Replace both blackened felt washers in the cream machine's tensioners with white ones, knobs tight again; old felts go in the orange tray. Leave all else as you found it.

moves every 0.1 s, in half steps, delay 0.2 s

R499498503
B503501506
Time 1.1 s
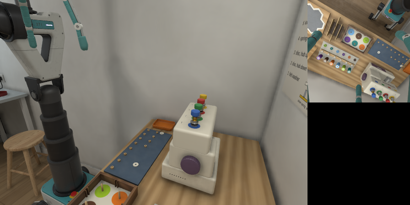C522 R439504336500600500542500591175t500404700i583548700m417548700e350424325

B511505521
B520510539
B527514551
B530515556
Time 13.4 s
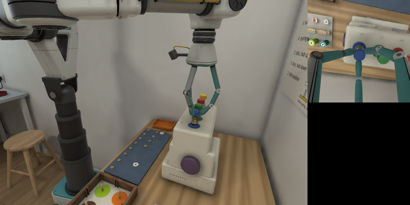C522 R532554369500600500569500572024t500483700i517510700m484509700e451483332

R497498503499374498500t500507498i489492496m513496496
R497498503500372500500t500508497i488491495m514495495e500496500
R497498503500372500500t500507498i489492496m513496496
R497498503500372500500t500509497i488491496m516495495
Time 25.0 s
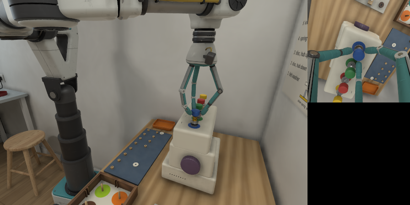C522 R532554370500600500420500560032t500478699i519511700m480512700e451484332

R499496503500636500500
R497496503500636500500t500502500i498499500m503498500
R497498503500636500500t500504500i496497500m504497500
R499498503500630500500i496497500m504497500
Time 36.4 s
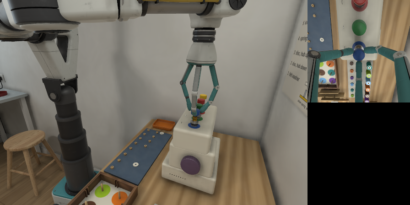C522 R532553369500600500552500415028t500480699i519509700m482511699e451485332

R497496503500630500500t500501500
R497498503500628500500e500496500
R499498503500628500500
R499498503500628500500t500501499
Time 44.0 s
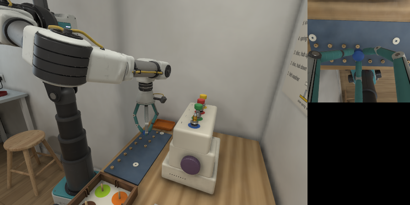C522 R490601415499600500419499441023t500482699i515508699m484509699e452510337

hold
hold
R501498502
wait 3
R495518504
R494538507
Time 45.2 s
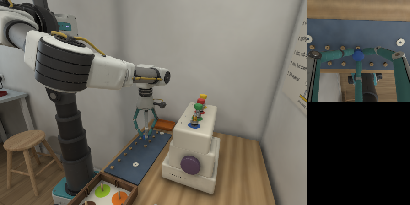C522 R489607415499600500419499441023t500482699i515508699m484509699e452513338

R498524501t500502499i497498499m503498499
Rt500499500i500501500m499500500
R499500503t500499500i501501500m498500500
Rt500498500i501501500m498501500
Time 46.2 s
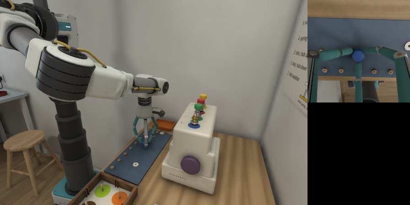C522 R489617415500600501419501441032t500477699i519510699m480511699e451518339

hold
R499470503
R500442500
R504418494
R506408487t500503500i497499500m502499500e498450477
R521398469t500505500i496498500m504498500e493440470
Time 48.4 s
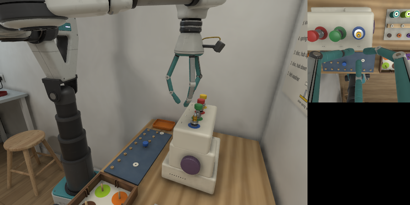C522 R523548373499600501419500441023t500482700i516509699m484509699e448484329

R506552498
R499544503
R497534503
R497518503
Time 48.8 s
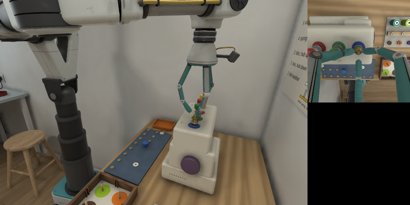C522 R532555369499600501419500441023t500482700i516509699m484509699e451487332

hold
hold
R499498503t500503500i498499500m502499500
Rt500506500i496498500m504498500
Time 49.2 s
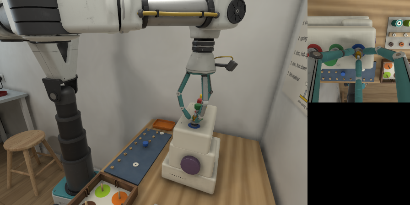C522 R532560369500600500419500441023t500482700i516509699m484509699e451489332

Ri496498500m504498500
Rt500506500i496498500m504498500
Rt500505500i496498500m504498500
Rt500501500i496498500m504498500
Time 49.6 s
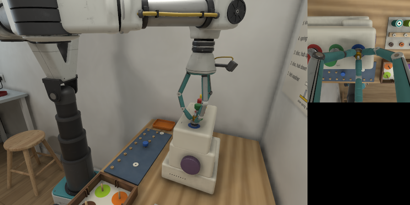C522 R532560369500600500419500441015t500487700i513507699m488507699e451489332

Rt500504499i498499499m503498499
Rt500508497i493496497m508495497
Rt500509496i492495496m509495496
Rt500507497i494496498m507496497
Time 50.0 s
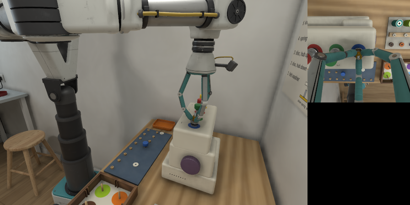C522 R532560369500600500419500441011t500489700i510506700m489506700e451489332

Rt500506498
hold
hold
R497484503e500486500
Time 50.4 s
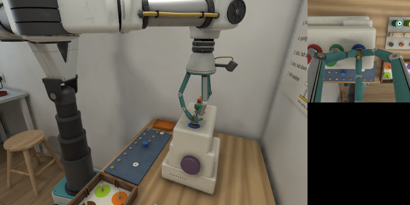C522 R532560369500600500419500441009t500490699i510506699m490506699e451489332

R497472503e497482499
R499456503
R497450503
R491446505
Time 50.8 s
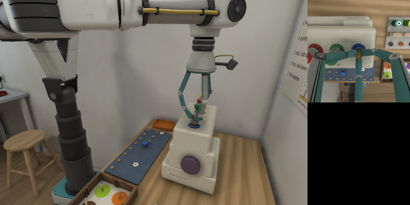C522 R532558369500600500419500441009t500490699i510506699m490506699e451487332

R478450510
R449464525
R421482540m506495497
R402508557
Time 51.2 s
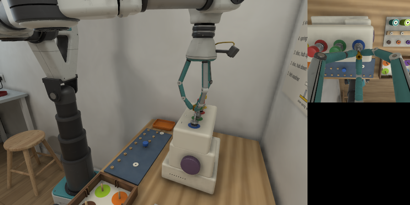C522 R532551370500600500419500441009t500490699i510506699m490506699e450484332

R402530570
R420556583t500507498i492496497m507495497
R439574588t500506498i493496497m506495498
R453586592
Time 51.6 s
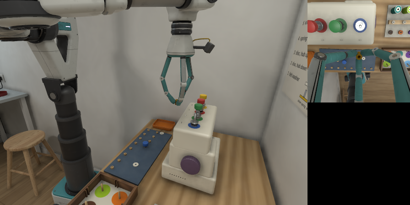C522 R516550378501600500419501441009t500490699i510506699m490506699e445484326

R460590594i494496497
R462592593
R463592592
R463592590
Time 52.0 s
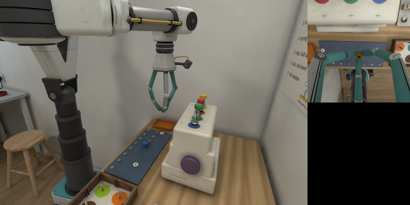C522 R507564394500600500419500441009t500490699i509506699m489506699e447491328

R463592590e530546542
R463592590
R466592587
R469592577m508496497
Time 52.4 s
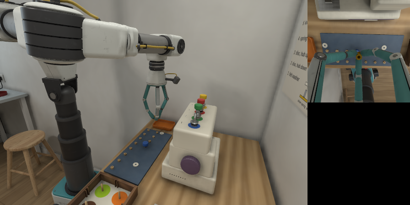C522 R501579408500600500419500441009t500490699i510506699m489506699e453500336

R474588563
R483570540
R490550521
R496526506
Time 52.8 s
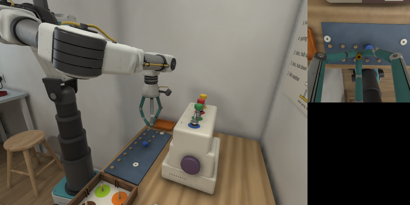C522 R495596422500600500419500441009t500490699i510506699m490506699e458509345

hold
hold
hold
R499514503
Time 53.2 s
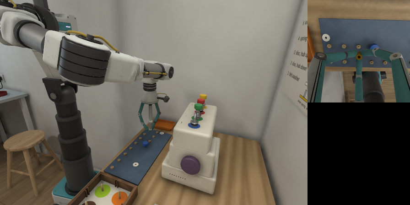C522 R494605426500600500419500441009t500490699i510506699m490506699e459513347

R499532504
R499554504
R501562504
R499556503
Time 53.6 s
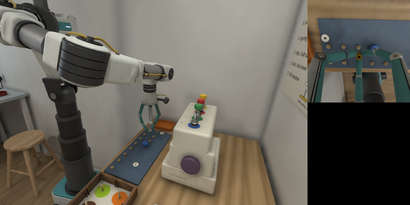C522 R494607426500600500419500441009t500490699i510506699m490506699e458514347

R498544501t500504499i496496499m505496498
Rt500501500i499499500m502499500
R498510501t500499500i500501500m499500500
R499500503t500499500i501501500m499501500
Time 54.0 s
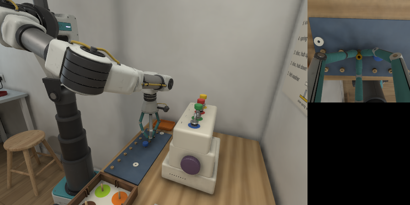C522 R494617426500600500419500441010t500490699i510506699m490506699e458519349

Rt500498500m498501500
Rt500498500i502501500m498501500
Rt500494500i504502500m496502500
hold
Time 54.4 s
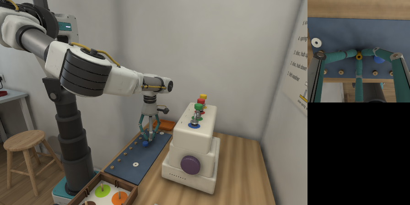C522 R494619426500600500419500441013t500488700i511507699m488507700e458520349

hold
hold
hold
hold
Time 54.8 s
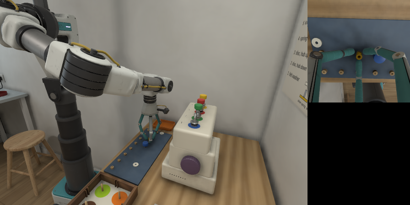C522 R494619426500600500419500441023t500482700i515509699m484509700e458520349

R499470503
R498444501
R501420496
R503414486t500503500i498499500m502498500
R513408465t500505499i495497499m505497499
R522402443t500502500i499499500m502499500
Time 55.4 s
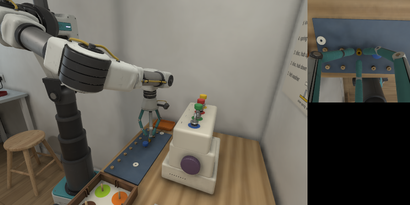C522 R494611426500600500419500441023t500482700i515509699m484509700e458516348

R526400426e476438445
R531398421
R531398421
R531400423
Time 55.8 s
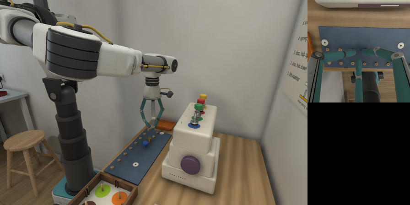C522 R497597419500600500419500441016t500486699i513507699m488507699e455507340

R531400423
R531400421
R529400421
R531398421
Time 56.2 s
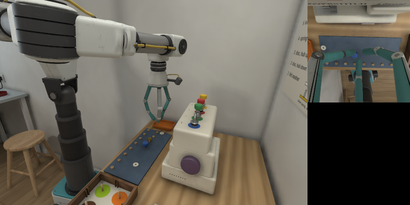C522 R503579404500600501419501441018t500485700i514508699m487508700e450497331

R535402421
R542406423
R558422426
R576438429
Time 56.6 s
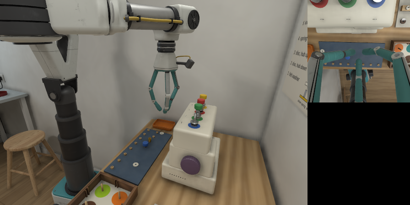C522 R509559388500600501419501441018t500485700i514508699m487508700e445489326

R592464438
R595486450
R573514467
R543534482
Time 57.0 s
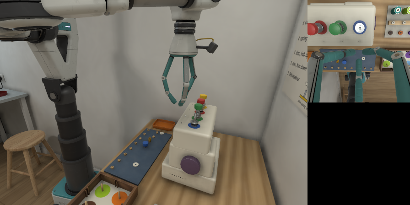C522 R520548376500600501419500441018t500485700i514508699m487508700e447484328

R517548494
R504552499
R499546503
R497536503
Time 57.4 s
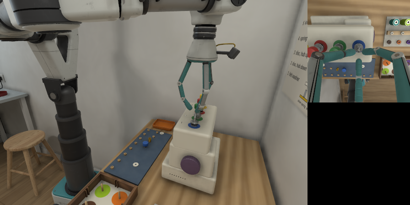C522 R532553369499600501419500441018t500485700i514508699m487508700e451486332

R499518503
hold
hold
R497498503
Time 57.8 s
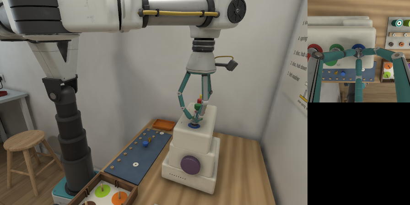C522 R532560369500600500419500441018t500485700i514508699m487508700e451489332

hold
R497498503
R499502503
R499508503
R499510503
R497510503
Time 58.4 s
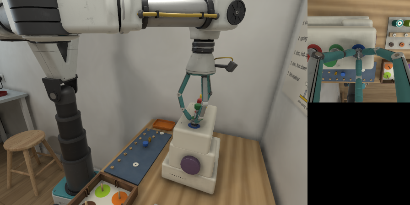C522 R532561369500600500419500441018t500485700i514508699m487508700e451489332

R499498503
R499496503
Ri499500501
Ri499500500
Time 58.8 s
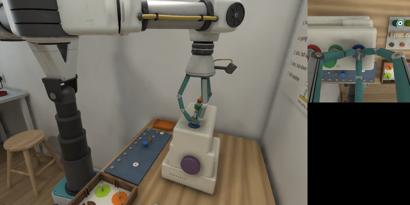C522 R532562369500600500419500441018t500485700i514508699m487508699e451490332

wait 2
R497500503t500502499i499499500m500499500
Rt500506500i496498500m504497500
Rt500505500
R499500503t500504500i500500499
Rt500503499i496498499m503498499
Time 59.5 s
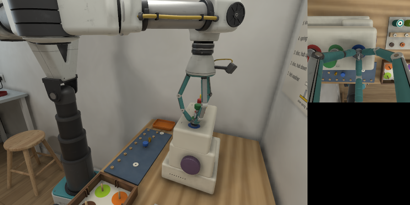C522 R532561369500600500419500441015t500487699i513507700m488508699e451490332

Rt500509497i489494496m510494496
Rt500514494i482489493m517489492
R499500503t500516493i480488491m519488491
R499486503
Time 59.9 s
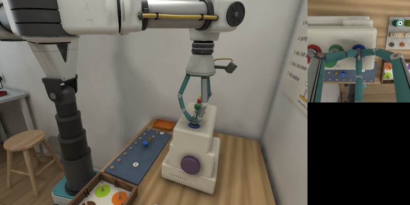C522 R532561370500600500419500441012t500489700i511507699m489507700e451490332

R499470503
R497450503
R495440504
R489438506
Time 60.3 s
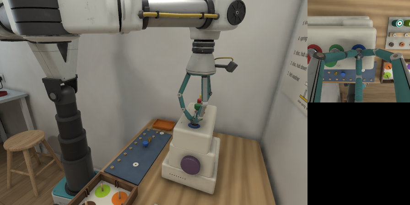C522 R532560369500600500419500441012t500489699i511508699m488507700e451489332

R478446510
R448464526
R418482537
R394506547
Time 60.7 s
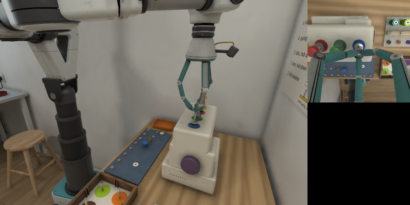C522 R532551370500600500419500441012t500489699i511508699m488507700e451485332

R387528552
R391554553
R399572550
R406586547
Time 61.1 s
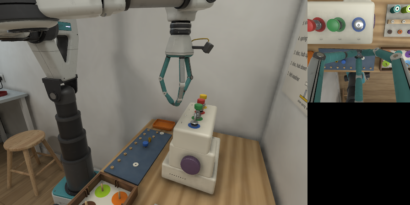C522 R517549376501600500419501441012t500489699i511508699m488507700e443485324

R411590548
R412592545e478540487
R412592545e478538487
R412592545e482540492
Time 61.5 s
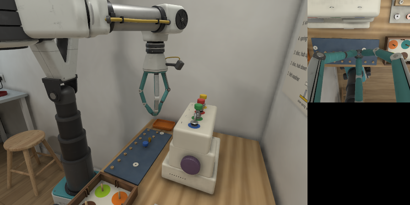C522 R498564385501600500419500441012t500489699i511508699m488507700e438492320

R412594545e485542495
R412594545e486548497
R416592544e490550502
R425592538e491552505
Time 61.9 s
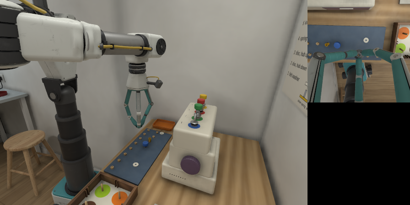C522 R482581393500600500419500441012t500489699i511508699m488507700e435499319

R440588533e494548507
R461572521
R479550512
R493526505
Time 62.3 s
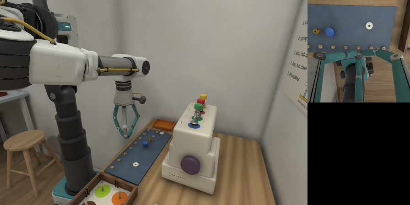C522 R469598400500600500419500441012t500489699i511508699m488507700e435508320

hold
hold
hold
R501514502
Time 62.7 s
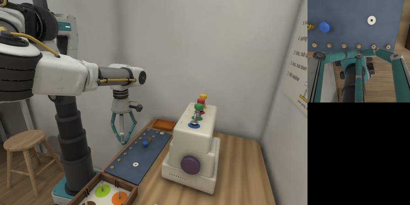C522 R467605401500600500419500441012t500489699i511508699m488507700e435512321

R501532502
R501554502
R501562502
R499556503
